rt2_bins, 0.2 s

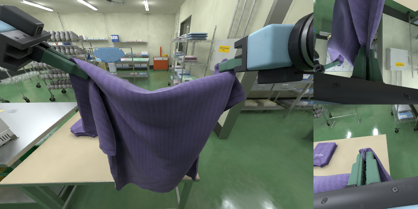R 376 -165 1409, 91 17 -39, 19 -98 1, 5. L 358 162 1402, 37 -70 -61, 92 36 15, 3. Base. Head 0 30. Camera 117 0 1457, 87 0 -50, 0 -100 0

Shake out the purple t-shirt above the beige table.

0 128 127 125 128 130 128 255 128 128 126 127 129 129 255 128 128 128 128 128
